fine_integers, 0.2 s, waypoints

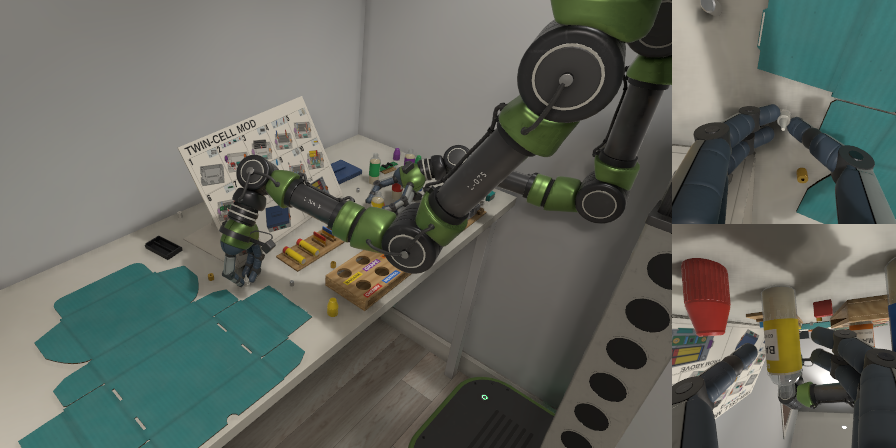R 512 24 878, 16 89 -42, -98 18 0, 50, tips 0 -34 145, 12 33 146, -12 33 147. L 564 429 842, 0 0 -100, -17 99 0, 9, tips 0 12 146, 12 -12 147, -12 -16 146. Base. Camera -121 891 1545, 55 -61 -57, -73 -69 3
51211,2431,87757,-13600,16305,8681,4955,0,-3383,14528,1152,3289,14616,-1152,3274,14671,56440,42891,84195,-2651,31284,1,888,0,1185,14594,1152,-1213,14719,-1152,-1614,14650,0,0,0

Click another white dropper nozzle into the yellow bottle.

51213,2430,87762,-13601,16305,8680,4964,0,-3374,14525,1151,3299,14609,-1152,3317,14633,56440,42891,84195,-2651,31285,3,0,0,985,14494,1151,-513,14619,-1152,-1598,14654,-4,-1,-1
